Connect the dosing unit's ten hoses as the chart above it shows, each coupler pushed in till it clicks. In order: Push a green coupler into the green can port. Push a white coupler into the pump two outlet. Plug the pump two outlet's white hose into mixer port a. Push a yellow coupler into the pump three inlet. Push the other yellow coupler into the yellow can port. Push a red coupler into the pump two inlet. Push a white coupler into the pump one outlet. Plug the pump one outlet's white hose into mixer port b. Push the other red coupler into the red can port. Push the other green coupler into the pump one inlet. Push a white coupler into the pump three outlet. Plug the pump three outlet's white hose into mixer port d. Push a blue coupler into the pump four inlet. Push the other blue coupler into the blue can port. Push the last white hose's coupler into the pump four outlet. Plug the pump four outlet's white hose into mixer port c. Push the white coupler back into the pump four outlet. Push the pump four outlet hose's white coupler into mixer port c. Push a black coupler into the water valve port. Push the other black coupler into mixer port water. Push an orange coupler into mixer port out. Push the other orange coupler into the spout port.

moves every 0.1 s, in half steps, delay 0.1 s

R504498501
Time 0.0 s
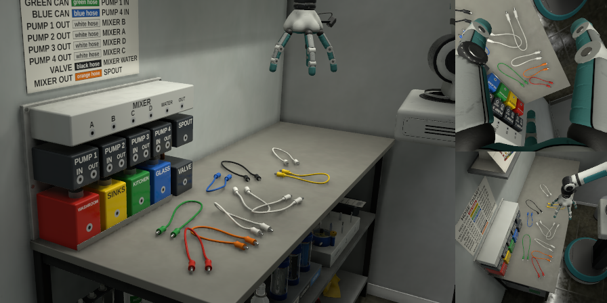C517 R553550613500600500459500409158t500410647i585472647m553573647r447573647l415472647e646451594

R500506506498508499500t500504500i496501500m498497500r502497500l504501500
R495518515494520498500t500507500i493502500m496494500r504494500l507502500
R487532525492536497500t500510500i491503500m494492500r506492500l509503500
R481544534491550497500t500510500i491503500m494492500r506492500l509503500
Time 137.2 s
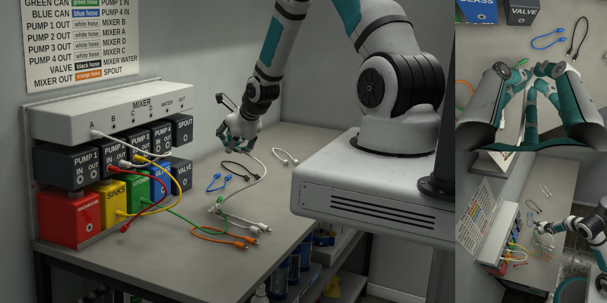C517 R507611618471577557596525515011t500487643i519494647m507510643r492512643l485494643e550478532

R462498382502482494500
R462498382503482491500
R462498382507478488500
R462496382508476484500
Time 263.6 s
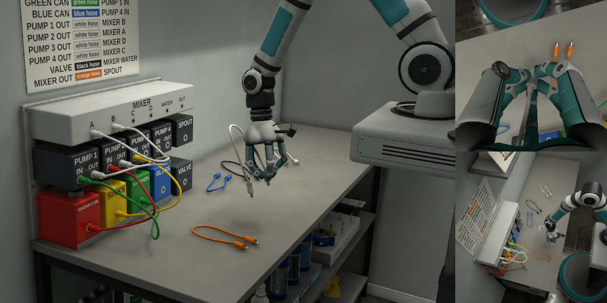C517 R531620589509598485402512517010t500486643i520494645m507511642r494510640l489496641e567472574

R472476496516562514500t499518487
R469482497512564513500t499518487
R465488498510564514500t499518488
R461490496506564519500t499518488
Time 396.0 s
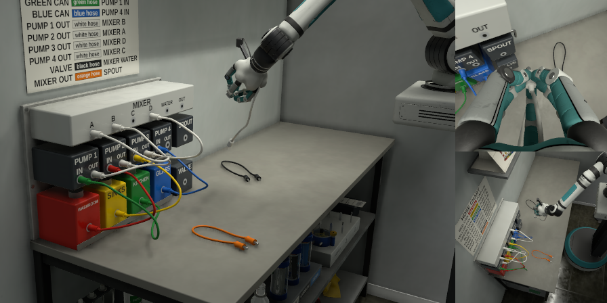C517 R510576643458563565580560494011t500488646i510498646m507511646r491513647l486495647e612470621

R500496500504494525500
R500494500502494524500
R500492500499494525500
R500494500497492525500
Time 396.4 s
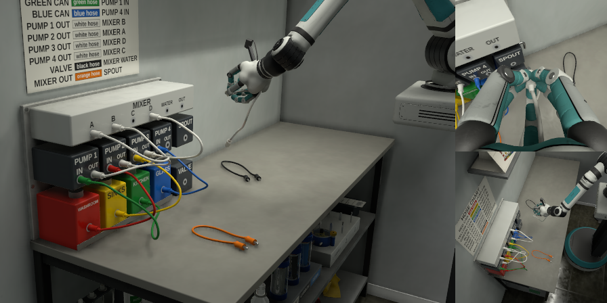C517 R509574643444552565567574499011t500488646i510498646m507511646r491513647l486495647e613469620

R502494501496492524500
R502494501494492523500
R500494500491490524500
R499494502489490524500
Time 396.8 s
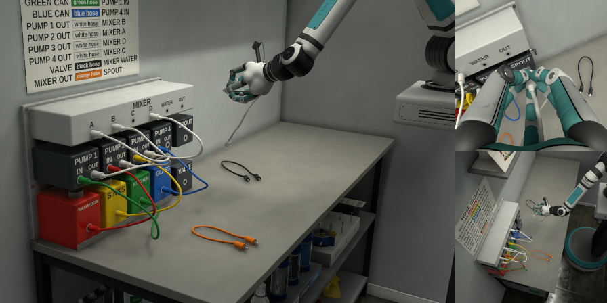C517 R508573642432543559553585500011t500488646i510498646m507511646r491513647l486495647e614468621

R501494503486490520500
R501494503484490520500
R500492500484488520500
R500492500483488517500
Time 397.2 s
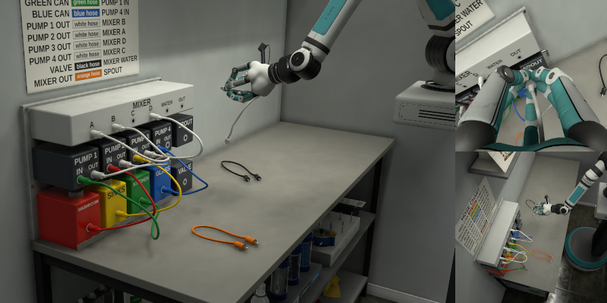C517 R507572642421536549539592494011t500488646i510498646m507511646r491513647l486495647e615467623

R501494503483492513500
R501496503486494510500
R502496501493496506500
R502496501499498504500
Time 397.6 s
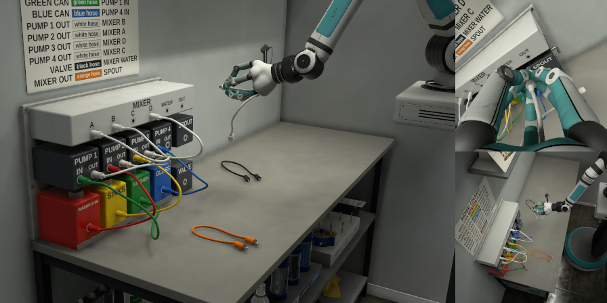C517 R506572642415534540531594486011t500488646i510498646m507511646r491513647l486495647e616466626

hold
R504498501
hold
hold
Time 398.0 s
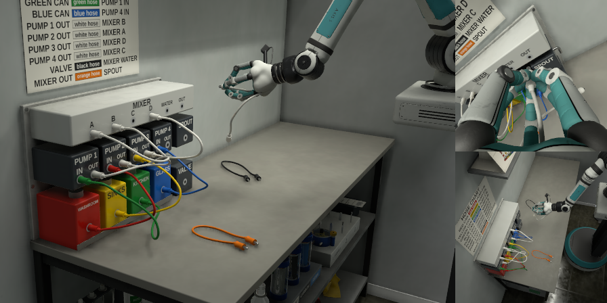C517 R506571642414533540530594486011t500488646i510498646m507511646r491513647l486495647e616466626

hold
hold
hold
hold
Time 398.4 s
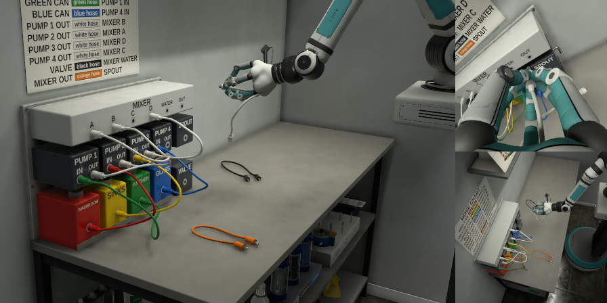C517 R506571642414533540530594486011t500488646i510498646m507511646r491513647l486495647e616466626

hold
hold
hold
hold
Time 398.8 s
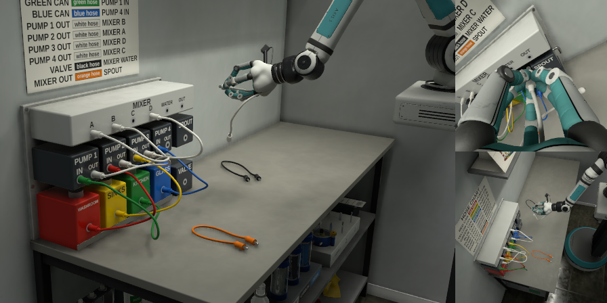C517 R506571642414533540530594486011t500488646i510498646m507511646r491513647l486495647e616466626

hold
hold
hold
hold
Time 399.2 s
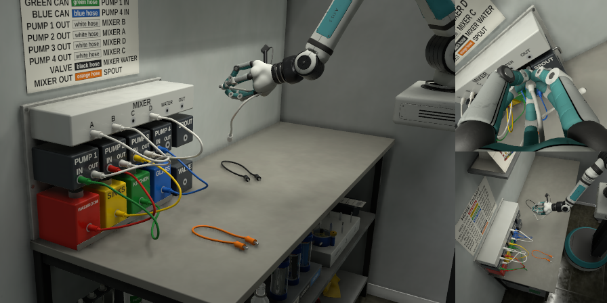C517 R506571642414533540530594486011t500488646i510498646m507511646r491513647l486495647e616466626

hold
hold
hold
hold
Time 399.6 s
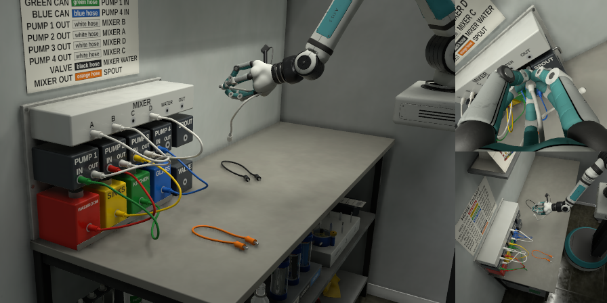C517 R506571642414533540530594486011t500488646i510498646m507511646r491513647l486495647e616466626

hold
hold
hold
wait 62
R491504495489500507500
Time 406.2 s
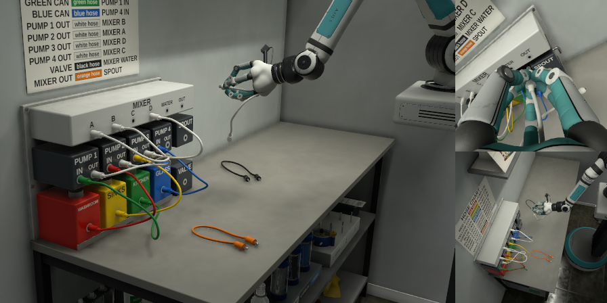C517 R506571642414533540530594486011t500488646i510498646m507511646r491513647l486495647e616466626

R479512488481502512500
R470518483475502516500
R467522479472502519500
R465522479470502519500
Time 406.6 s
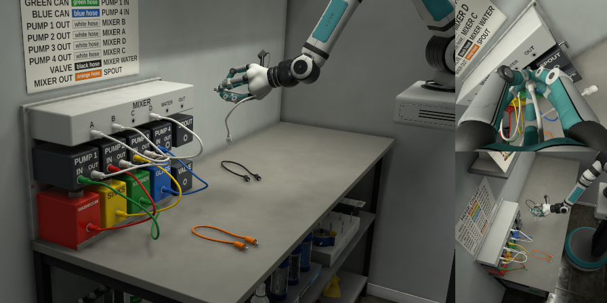C517 R501574639412531537522594474011t500488646i510498646m507511646r491513647l486495647e612470625

R465520479470500519500
R466518481470500519500
R468518482470500519500
R469520480468498518500
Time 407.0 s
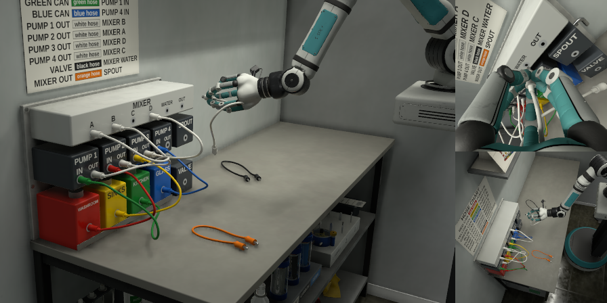C517 R493579635409526531508588452011t500488646i510498646m507511646r491513647l486495647e604477624

R467520479468498518500
R466518481469498516500
R468518482469496514500
R469518486472496513500
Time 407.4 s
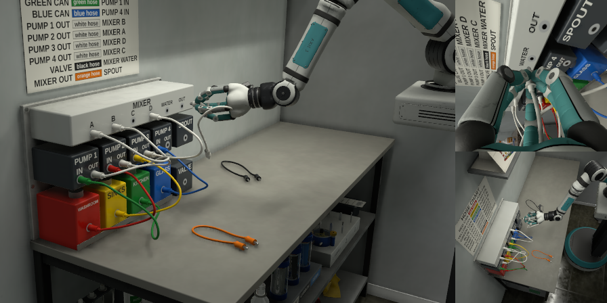C517 R484584630405520525498574433011t500488646i510498646m507511646r491513647l486495647e597484623

R469518493476498513500
R471514502484498509500
R473510509492498504500
R478508513
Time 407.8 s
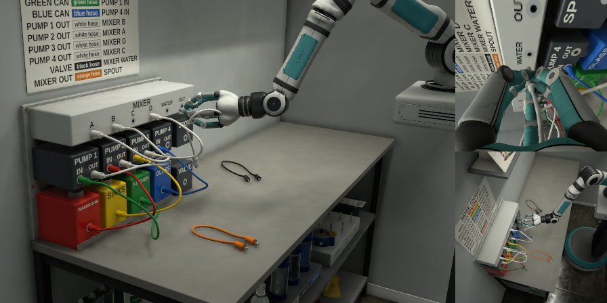C517 R476588628403515520493560421011t500488646i510498646m507511646r491513647l486495647e591492623

R483506513
R491500507
hold
hold
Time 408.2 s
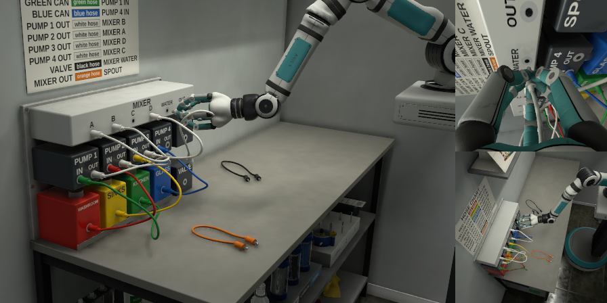C517 R472590630403515520493560420011t500488646i510498646m507511646r491513647l486495647e589495625

hold
R502498501
hold
hold
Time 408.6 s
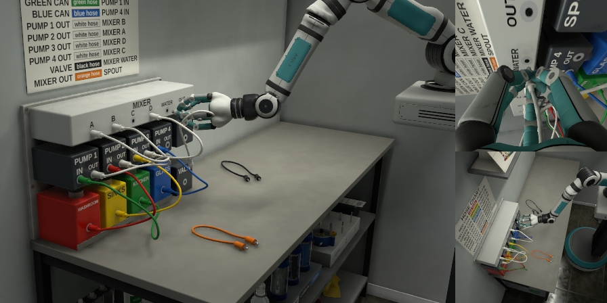C517 R472590630403515519493560420011t500488646i510498646m507511646r491513647l486495647e589495625

R504496501
hold
hold
hold
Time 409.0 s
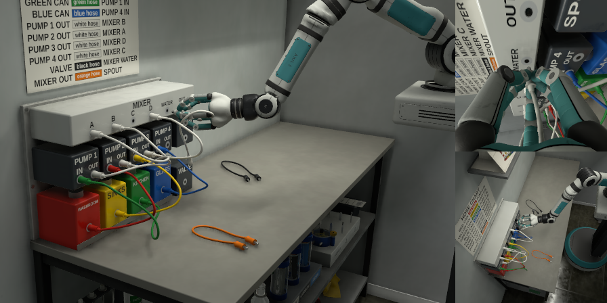C517 R472590630403515519493560420011t500488646i510498646m507511646r491513647l486495647e589495625

hold
hold
hold
hold
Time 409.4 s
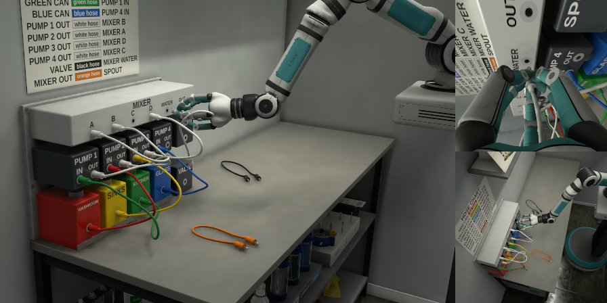C517 R472590630403515519493560420011t500488646i510498646m507511646r491513647l486495647e589495625

hold
hold
hold
hold
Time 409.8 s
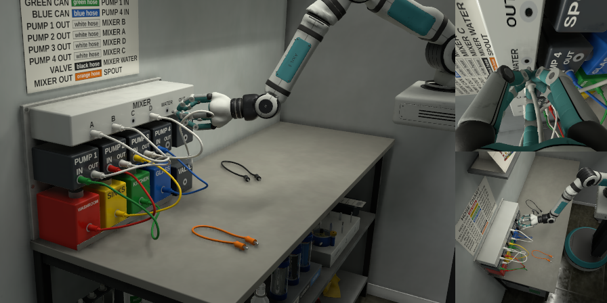C517 R472590630403515519493560420011t500488646i510498646m507511646r491513647l486495647e589495625

hold
hold
hold
hold
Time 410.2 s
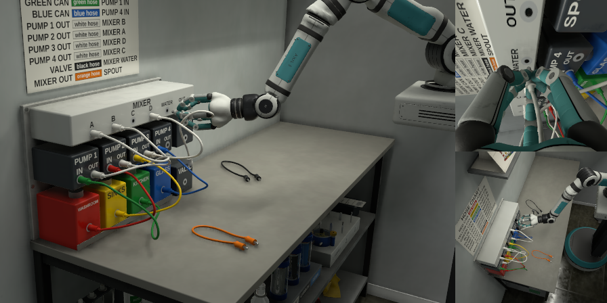C517 R472590630403515519493560420011t500488646i510498646m507511646r491513647l486495647e589495625

hold
hold
hold
hold
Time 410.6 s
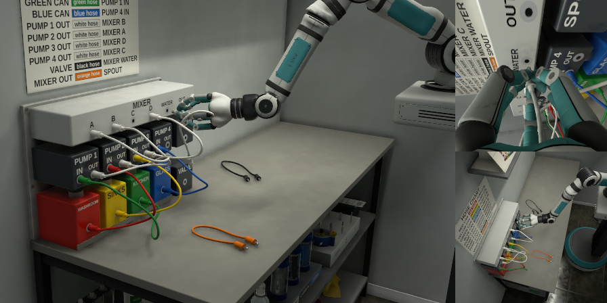C517 R472590630403515519493560420011t500488646i510498646m507511646r491513647l486495647e589495625

hold
hold
hold
hold
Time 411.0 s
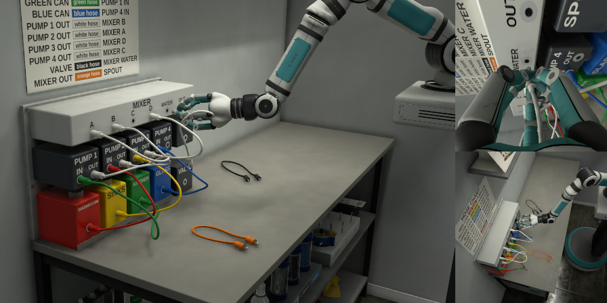C517 R472590630403515519493560420011t500488646i510498646m507511646r491513647l486495647e589495625

hold
hold
hold
hold
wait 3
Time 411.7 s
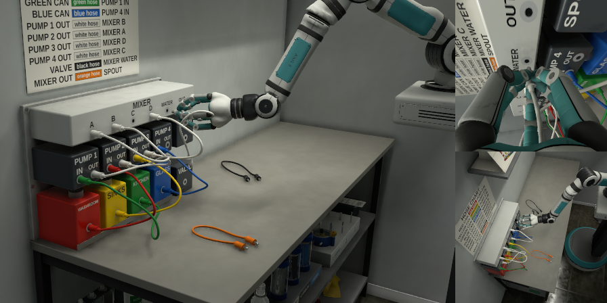C517 R472590630403515519493560420011t500488646i510498646m507511646r491513647l486495647e589495625

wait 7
R501498503
R499498504499502502500
R496498505
R495496502501500503500
R494496504501500503500
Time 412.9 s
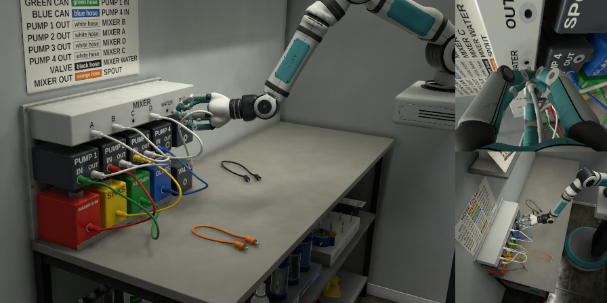C517 R471590631403515520492560420011t500488646i510498646m507511646r491513647l486495647e589496625

R496498505501502503500
R496498505501502503500
R494496504
R493496506
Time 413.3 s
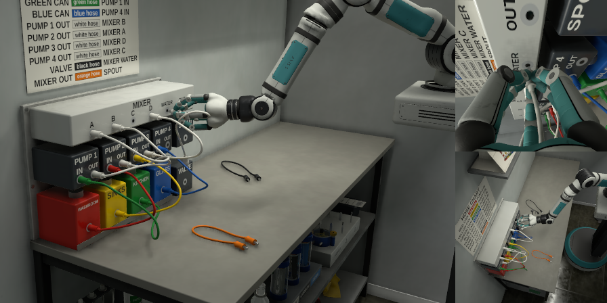C517 R469590632403513521491560421011t500488646i510498646m507511646r491513647l486495647e588498625

R493496506
R495496507
R496498505
R493498506
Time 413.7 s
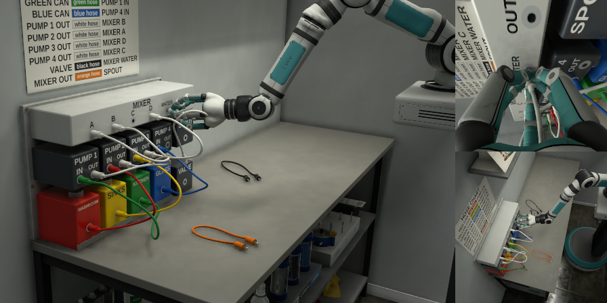C517 R467590633403513521491560421011t500488646i510498646m507511646r491513647l486495647e587499626

R491498507
R490498509
R490496509
R488496510
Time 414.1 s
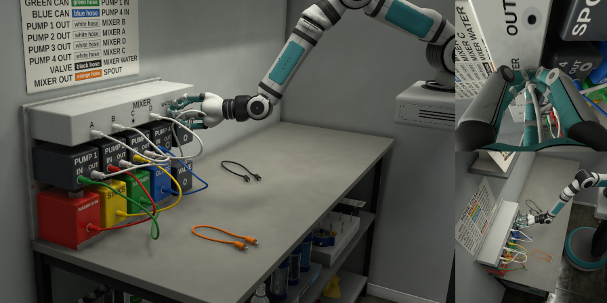C517 R466590633403513521491560421011t500488646i510498646m507511646r490513647l486495647e587499626

R487496512
R485496512
R485496512
R488496510
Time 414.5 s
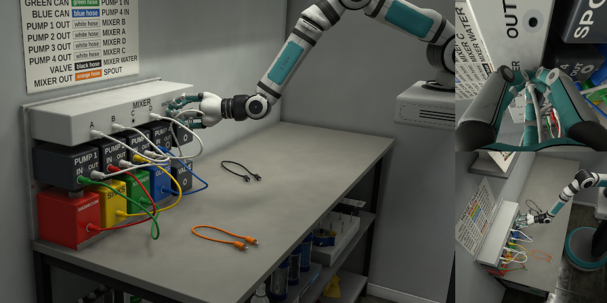C517 R465590634403513521491560421011t500488646i510498646m507511646r490513647l486495647e586500627

R488496510
hold
hold
hold
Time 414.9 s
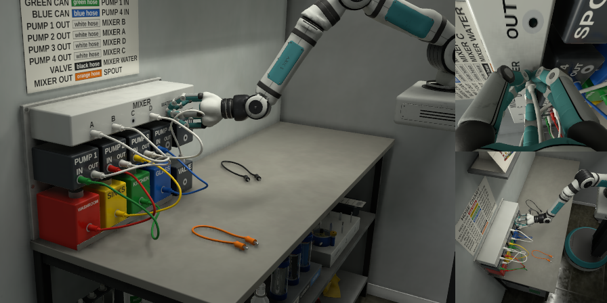C517 R465590634403513521491561421011t500489646i510498646m507511646r491513647l486495647e586500627

hold
hold
R490496509t500522484i469509473m481473474r521471472l533511473
R493496508t500509492i485504487m491485487r512483485l518506486
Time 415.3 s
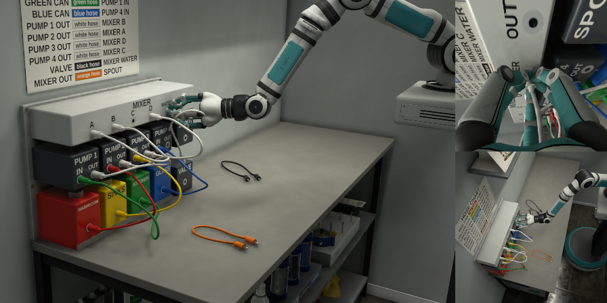C517 R465590634403513521491561421011t500489646i510498646m507511646r491513647l486495647e586500627

R493496506t500491499i507496498m504503498r499501496l497499497
R495496509t500484501i516493501m509511501r493509500l488496500
R500494511t500483502i518493502m510513502r492510501l486496501
R507494511t500489502i513495502r493510501l488496502
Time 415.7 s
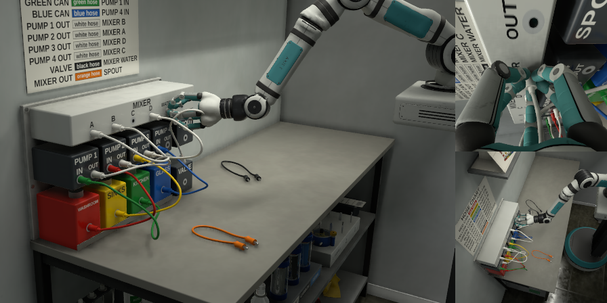C517 R464590634403513521491560421021t500481644i516495644m510514644r489516645l483494644e586500627

R508490514t500489504i505498501m503504501r496505501l495499501
R508490518t500491504i502499501r499501500
R511488523t500496502i497501499m497496498r503496499l504501499
R512488526t500502500i491503497m493491496r507490496l510503496
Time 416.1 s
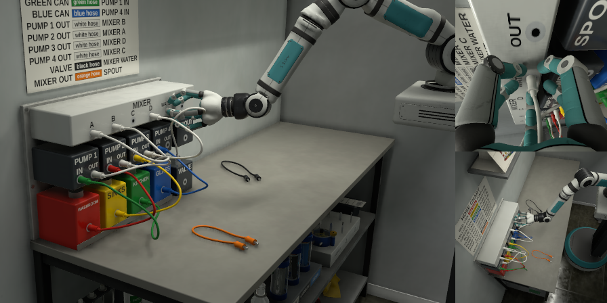C517 R466589637403513521491560421040t500476644i527491646m517524647r482525647l472491646e587499628

R510490521t500507498i485505493m490487493r511484492l515505493
hold
Rt500494503i507498504m505507504r503494499l492498504
Ri512496506r503493499l488496506
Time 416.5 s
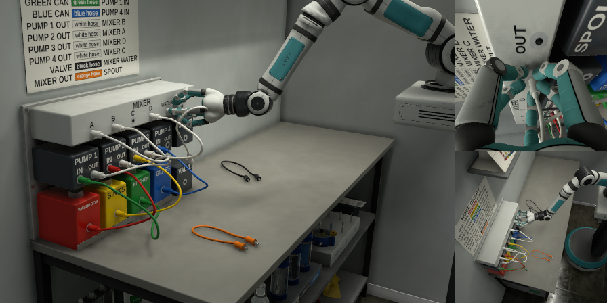C517 R467588638403513521491561421028t500481643i515495641m508512641r482528648l485495641e588497629

Rt500492503r503492498
Rt500494502r505490496
Rt500493502r506488495
Rt500493503r507487495
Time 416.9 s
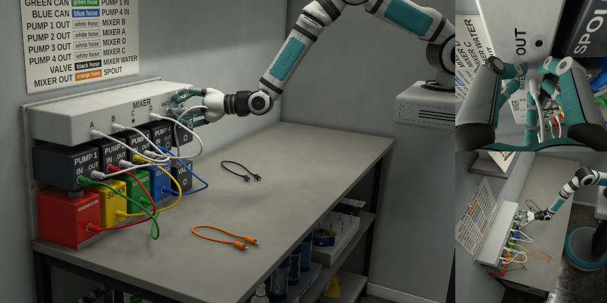C517 R467588639403513521491560421042t500476645i526492646m515522647r480530649l474492646e588497630

Rt500492503r508486494
Rt500492503m501500500r509485494
Rt500491504r509484493
Rt500491504r510483493
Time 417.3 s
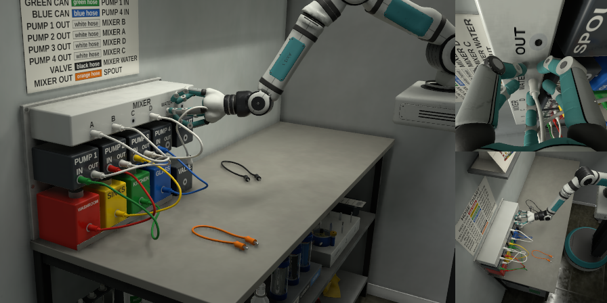C517 R467588639403513521491561421042t500475645i526491646m516522647r480528649l474492647e588497630

Rt500490504r511483492
Rt500490504r511482492
Rt500489504r512482491
hold
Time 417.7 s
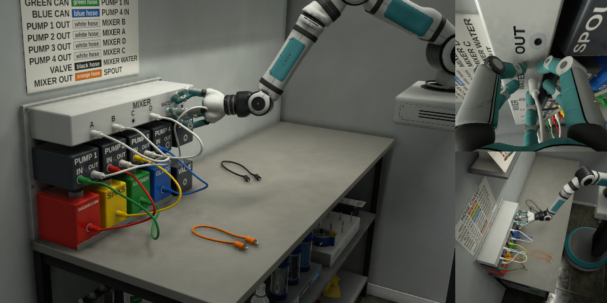C517 R467588638403513521491561421042t500475645i526491646m517522647r480526648l474492647e588497629

Rt500488504r513482490
hold
Rt500488504r514481489
Rt500487504
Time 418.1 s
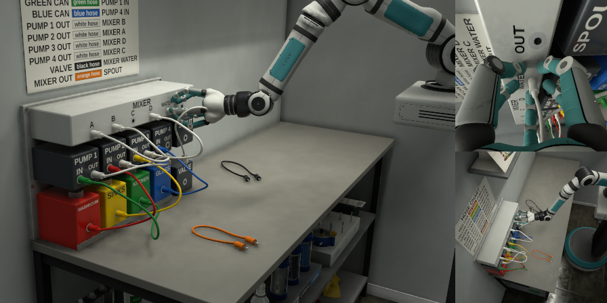C517 R467588638403513521491560421041t500474646i526491646m517522647r480525648l474492647e588497629

Rr515481488
hold
Rt500487505r516481488
Rr516481488
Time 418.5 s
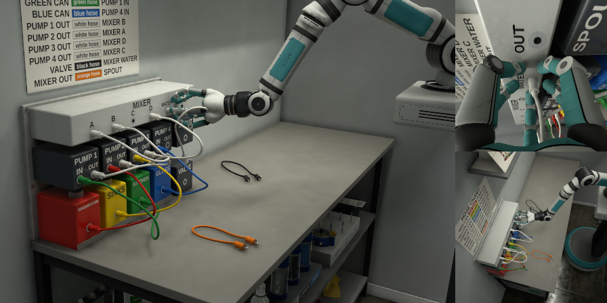C517 R467588638403513521491560421041t500473646i526491646m517522647r481524647l474492647e588497629

Rt500486505r516481487
Rr516481487
Rr517481487
hold
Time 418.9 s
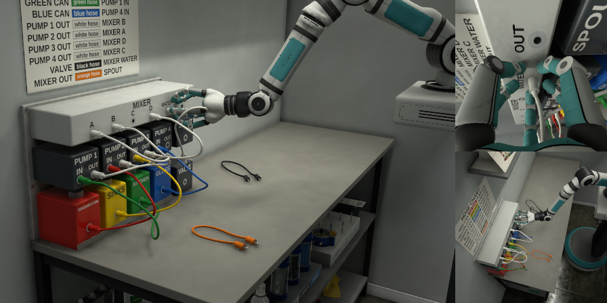C517 R467588638403513521490560421041t500473646i526491646m517522647r481524647l474492647e588497629

Rt500485504r517481486
Rr517481486
Rr517481486
Rt500486504r517481486
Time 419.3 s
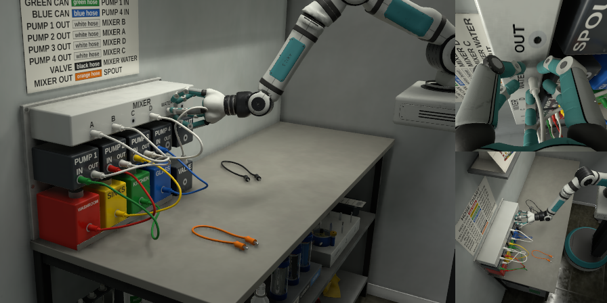C517 R467588638403513521490560421040t500473646i526491646m517522647r482523647l474492647e588497629

hold
Rr518481486
hold
Rt500487505
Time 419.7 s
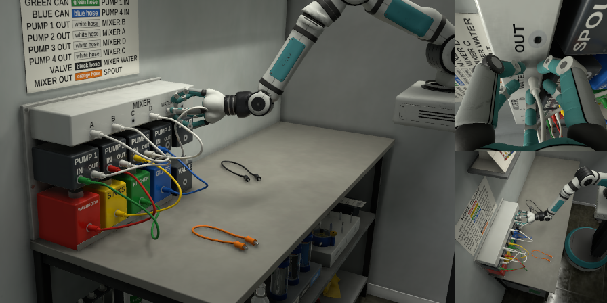C517 R467588638403513521490560421040t500472646i526491646m517522647r482523646l474492647e588497629

hold
hold
hold
Rt500487504r518481486
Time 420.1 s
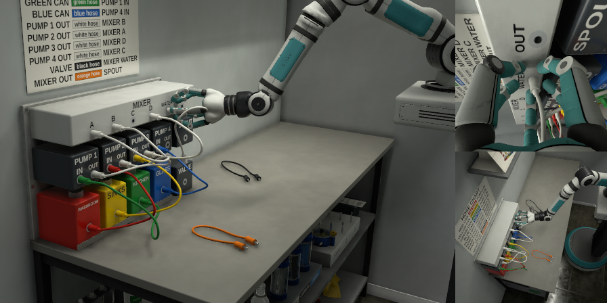C517 R467588638403512521490560421040t500473646i526491646m517522647r483523646l474492647e588497629

hold
Rt500488504
hold
hold
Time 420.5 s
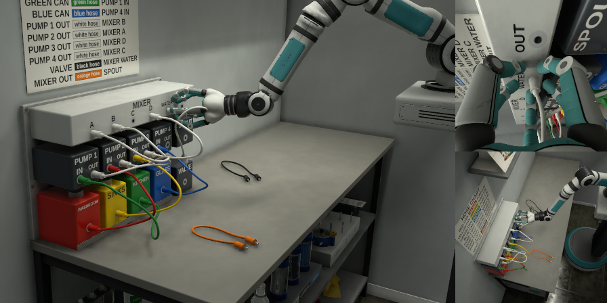C517 R467588638403512521490560421040t500473646i526491646m517522647r483523646l474492647e588497629

hold
Rr519481486
hold
hold
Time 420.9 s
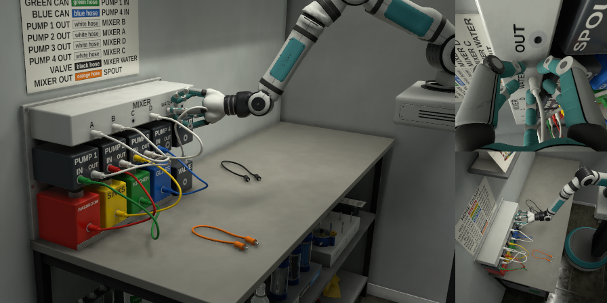C517 R467588638403512521490560421040t500473646i526491646m517522647r483523646l474492647e588497629

hold
hold
hold
R507492509t500487504i501500500m501501500r518481487l499499500
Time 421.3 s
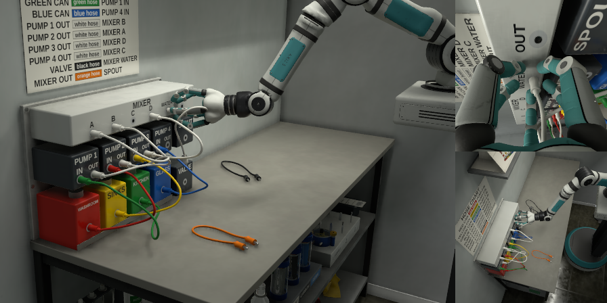C517 R467588638403512521490560421040t500473646i526491646m517522647r483523646l474492647e588497629

R516490504i502499500r517482487l498499500
R516494504t500484502i505498500m503504500r514486488l495498500
Rt500487501i505498500m503505500r506499495l495499500
Rt500490500m502504500r498506501l496499500
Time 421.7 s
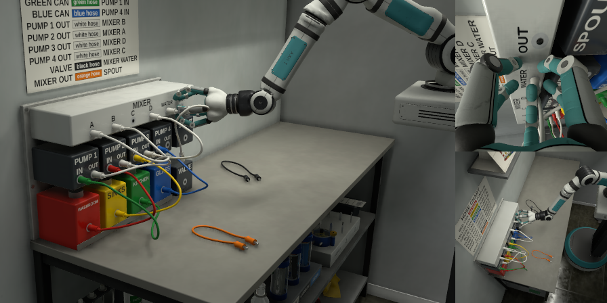C517 R469587639403512522490560421033t500465648i528491646m518524647r496508637l472491646e588496629

Rr495510505
Rt500495500r493512506
R504494501500500500500t500497501r492513507
R508492507502506505500t500499501r491514507
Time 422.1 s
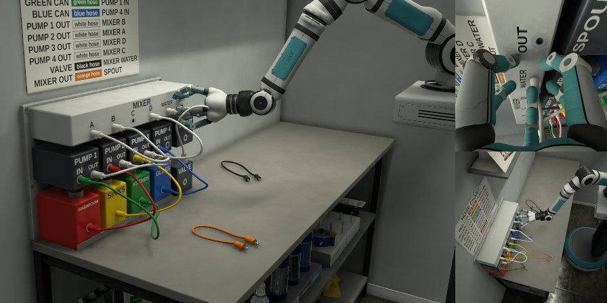C517 R469587638403512522490560421045t500459647i532489647m520528647r491514639l468490647e588496629

R510488512505512510500t500501501r490515507
R512484515505518515500t500503500r491515506
R515482518505520515500t500506499r493512504
R517482523505520515500t500506499r495507502
